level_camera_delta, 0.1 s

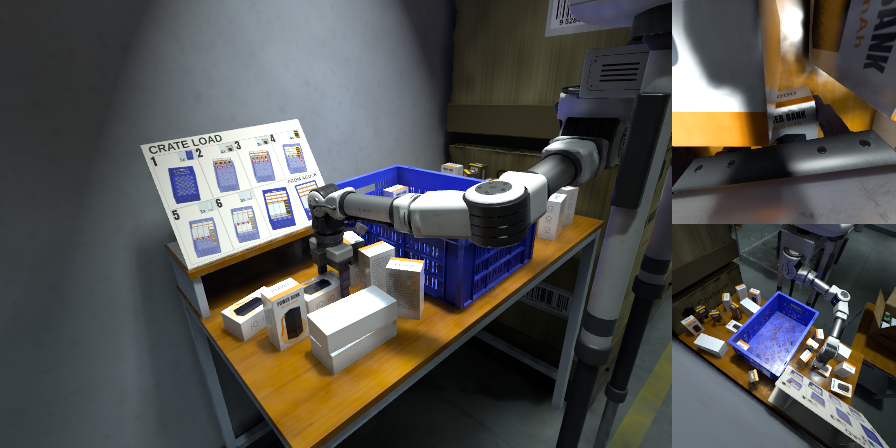R -46 482 760, 0 100 0, 62 0 -78, 73. Base. Camera 1327, -3 39 92, 100 9 0

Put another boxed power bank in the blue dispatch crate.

R500499500500500500494 B500500500
